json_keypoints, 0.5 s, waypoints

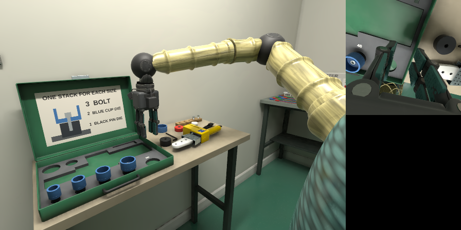R 663 -220 903, 0 1 -100, -25 -97 -2, 36. Base. Camera 202 214 1142, 59 -76 -28, -79 -61 -2
{"arm": {"points": [662.8, -221.7, 1022.8, 670.2, -193.0, 903.2, 656.1, -246.7, 902.4]}, "base": [0.0, 0.0, 0.000]}

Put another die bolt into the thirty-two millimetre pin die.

{"arm": {"points": [693.2, -389.2, 1023.0, 700.5, -363.8, 903.2, 687.4, -413.6, 902.9]}, "base": [-0.1, 0.0, -0.001]}
